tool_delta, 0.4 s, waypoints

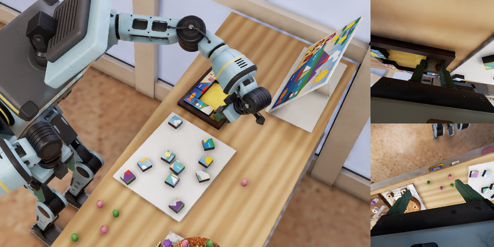R -291 1356 753, 0 100 0, 57 0 82, 110. L 199 1541 1147, -45 82 36, -63 0 -78, 35. Base. Camera 1579, 4 81 58, 100 -5 0

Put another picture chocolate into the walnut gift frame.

R500500500 L490499489500505500494 B500500500
